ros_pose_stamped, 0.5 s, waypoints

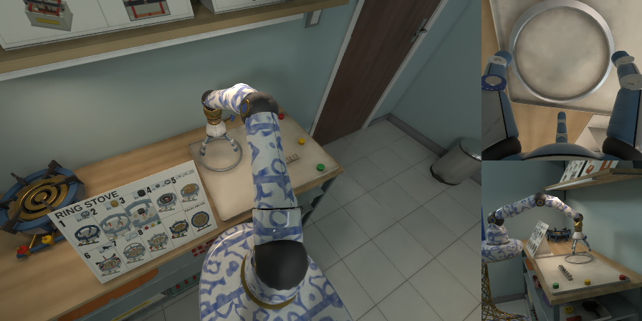R 643 -91 876, -1 -2 -100, -95 32 0, 142, tips 0 -87 144, 75 43 144, -74 43 144. Base. Camera 7 117 1601, 55 -28 -79, -46 -89 0
pose: {position: {x: 0.6428, y: -0.0906, z: 0.8758}, orientation: {x: 0.581, y: -0.814, z: 0.008, w: 0.009}}
gripper: {position: 0.1421}
thumb: {thumb_x: 0.0000, thumb_y: -0.0866, thumb_z: 0.1439}
index: {index_x: 0.0750, index_y: 0.0433, index_z: 0.1437}
middle: {middle_x: -0.0745, middle_y: 0.0429, middle_z: 0.1444}
base: {forward: 0.0000, left: 0.0000, turn_left: 0.000}

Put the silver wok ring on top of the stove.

pose: {position: {x: 0.6428, y: -0.0906, z: 0.8498}, orientation: {x: 0.586, y: -0.810, z: -0.003, w: 0.002}}
thumb: {thumb_x: 0.0000, thumb_y: -0.0874, thumb_z: 0.1441}
index: {index_x: 0.0756, index_y: 0.0430, index_z: 0.1440}
middle: {middle_x: -0.0741, middle_y: 0.0426, middle_z: 0.1447}
base: {forward: -0.0001, left: -0.0003, turn_left: 0.000}
